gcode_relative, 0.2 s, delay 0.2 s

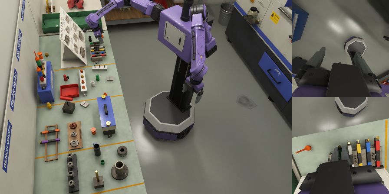R 433 -482 76, -24 11 -97, 42 91 0, 11. L 380 430 246, 0 0 -100, 0 -100 0, 94. Base. Camera 1230 973 1351, -43 -48 -76, -78 62 6

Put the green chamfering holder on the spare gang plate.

T1 G91 G1 X1.1 Y-0.5 Z-4.3 A0.0 B0.0 C0.0 S0.5
